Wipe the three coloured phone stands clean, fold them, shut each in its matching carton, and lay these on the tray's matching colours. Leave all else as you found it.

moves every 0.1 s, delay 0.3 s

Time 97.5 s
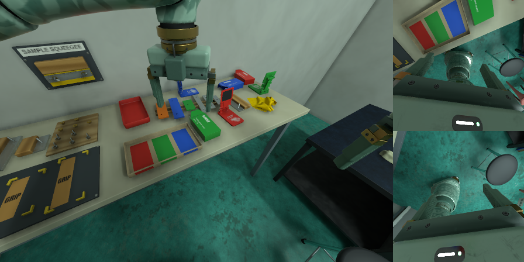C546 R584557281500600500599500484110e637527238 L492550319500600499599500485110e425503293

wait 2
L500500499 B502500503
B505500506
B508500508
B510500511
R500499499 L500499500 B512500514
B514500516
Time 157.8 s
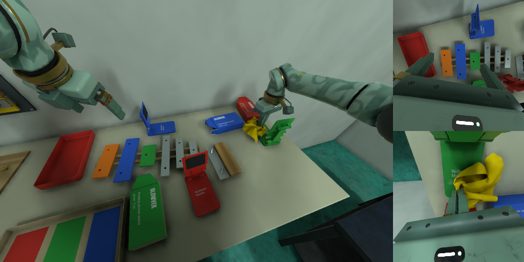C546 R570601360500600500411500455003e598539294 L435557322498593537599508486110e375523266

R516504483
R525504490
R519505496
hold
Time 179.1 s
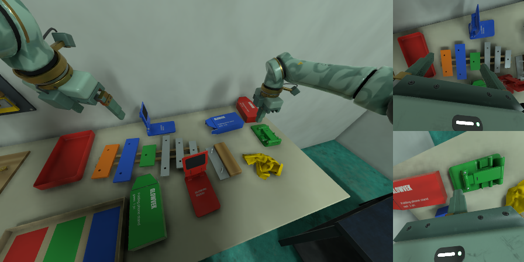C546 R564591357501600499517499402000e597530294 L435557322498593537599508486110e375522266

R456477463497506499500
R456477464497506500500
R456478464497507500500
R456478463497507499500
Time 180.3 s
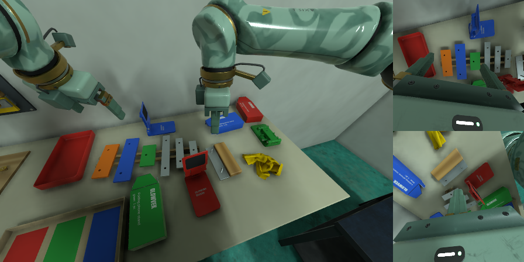C546 R510562310506599490488491401000e577513297 L435557322498593537599508486110e375522266

hold
hold
hold
R500511498
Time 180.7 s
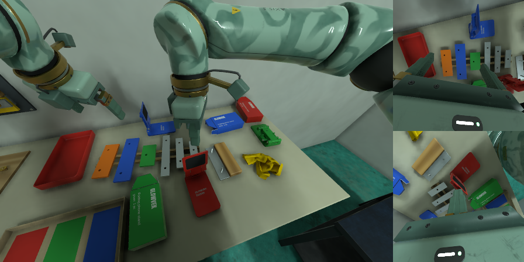C546 R500563301505599487484488402000e568514299 L435557322498593537599508486110e375522266

R500522496
R500523496
R501517496
R504511488
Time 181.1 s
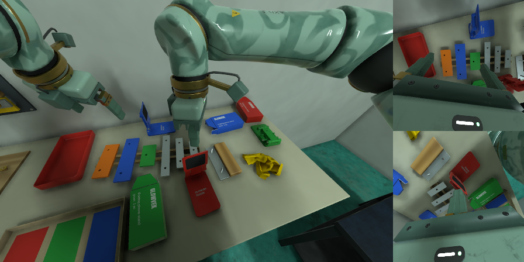C546 R499563301505599487484488402000e568516299 L435557322498593537599508486110e375523266

R508508478
R509511473
R509514472
R509516473
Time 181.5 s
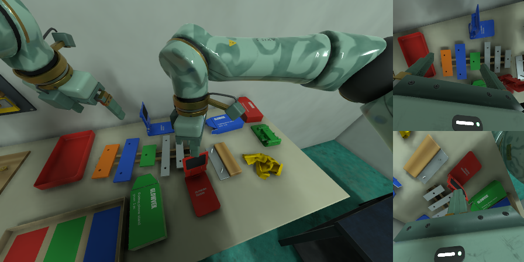C546 R500571298505599487483488402000e570520300 L435557322498593537599508486110e375523266

R508517474
R508519476
R508521478e504520503
R507524481499500500500
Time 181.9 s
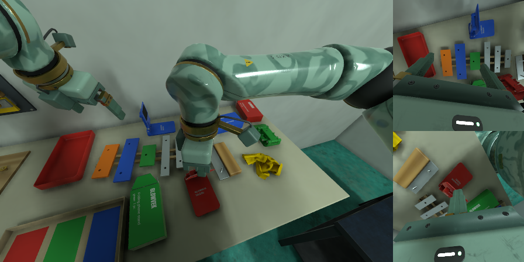C546 R504576287505599488483489402000e573524301 L435557322498593537599508486110e375523266

R505526485
R504527490
R503526493
R502525496
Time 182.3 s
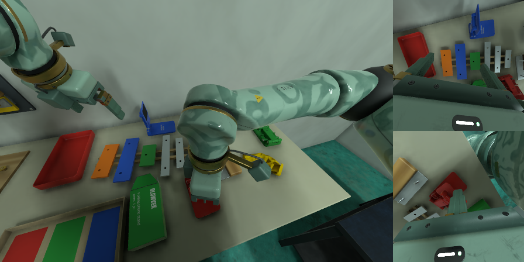C546 R508585278505599487483488402000e575531302 L435557322498593537599508486110e375522266

R501522497
R501513498
R500504499
hold
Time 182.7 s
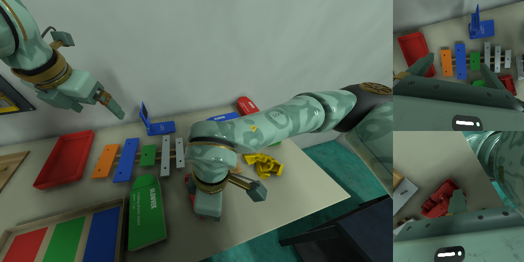C546 R509595275505599487483488402000e575539302 L435557322498593537599508486110e375522266

hold
L505499514496495499460
L510498529491491498460
L514498541487488498460
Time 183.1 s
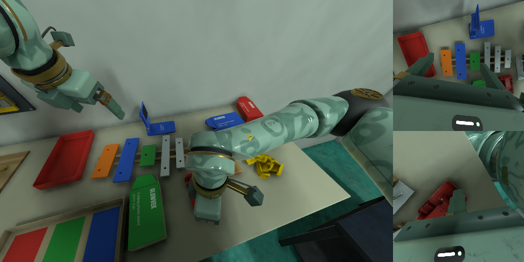C546 R509600274505599487483488402000e575541302 L435557322498593537599508486110e375522266

L516498547485485497460
L517499549484484496460
L517503547485485495471
L513510536490489496500
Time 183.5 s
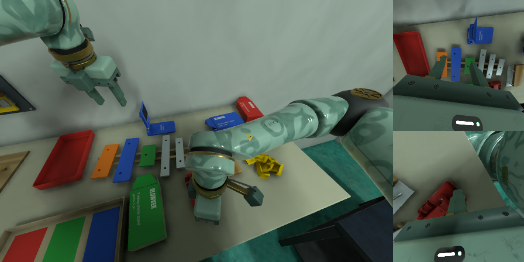C546 R509600274505599487483488402000e575541302 L439556336496598522600504500040e384518276

L509516523494493497500
L504512511498496499500
hold
hold
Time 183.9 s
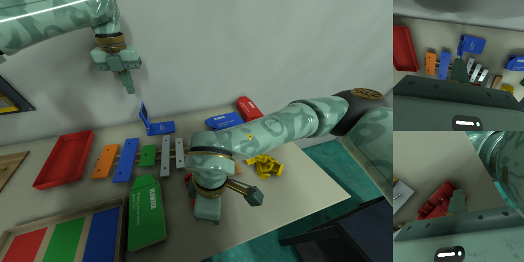C546 R509600274505599487483488402000e575540302 L445559353500600501598500518000e405516291

hold
hold
hold
hold
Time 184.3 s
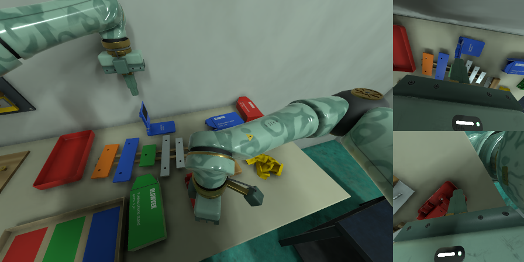C546 R509600274505599487483488402000e575540302 L446561355500600501598500521000e408518294

hold
L500499499
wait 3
L502512499499500500500
L504525498
L504528498
L503522498500499500500
L505516499
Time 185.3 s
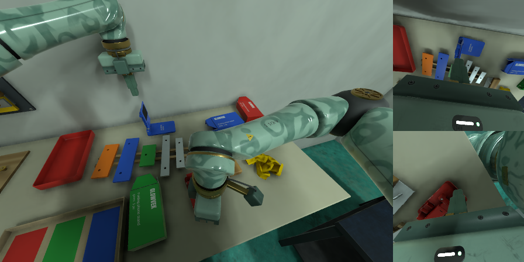C546 R509600274505599487483488402000e575541302 L446563355500600500598500521000e408519294

L509512501
L518510503
L525512505
L527515506
